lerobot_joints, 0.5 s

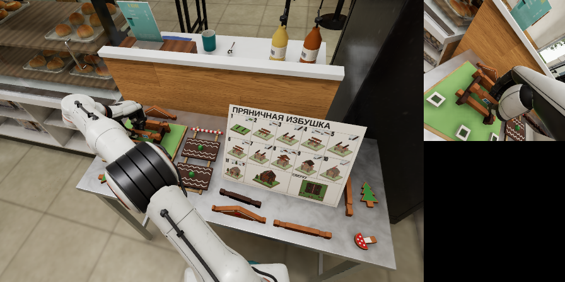R joints -43 44 66 -63 74 52, 680 399 118, -4 -19 -98, 97 -26 1, 11, tips 21 51 176, 33 84 177, 8 83 177, -14 61 79, -31 60 72. Torso joints 528. Base. Camera 60 41 837, 60 6 -80, -2 -100 -9
{"j1.pos": -42.9, "j2.pos": 44.3, "j3.pos": 66.1, "j4.pos": -63.0, "j5.pos": 74.0, "j6.pos": 51.6, "grip.pos": 8, "thumb_x.pos": 21.3, "thumb_y.pos": 51.3, "thumb_z.pos": 176.0, "index_x.pos": 33.2, "index_y.pos": 84.4, "index_z.pos": 177.4, "middle_x.pos": 8.5, "middle_y.pos": 83.5, "middle_z.pos": 177.5, "ring_x.pos": -14.1, "ring_y.pos": 61.0, "ring_z.pos": 79.4, "little_x.pos": -31.2, "little_y.pos": 59.5, "little_z.pos": 72.3, "t1.pos": 528.2, "forward.pos": 0.0, "left.pos": 0.0, "turn_left.pos": 0.0}

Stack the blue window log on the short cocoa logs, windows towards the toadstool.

{"j1.pos": -43.9, "j2.pos": 47.0, "j3.pos": 64.6, "j4.pos": -62.9, "j5.pos": 73.3, "j6.pos": 53.5, "grip.pos": 0, "thumb_x.pos": 22.6, "thumb_y.pos": 62.9, "thumb_z.pos": 172.6, "index_x.pos": 32.3, "index_y.pos": 79.7, "index_z.pos": 175.7, "middle_x.pos": 8.8, "middle_y.pos": 78.4, "middle_z.pos": 174.9, "ring_x.pos": -14.3, "ring_y.pos": 61.4, "ring_z.pos": 79.1, "little_x.pos": -30.7, "little_y.pos": 59.5, "little_z.pos": 72.3, "t1.pos": 528.2, "forward.pos": 0.1, "left.pos": -0.1, "turn_left.pos": 0.0}
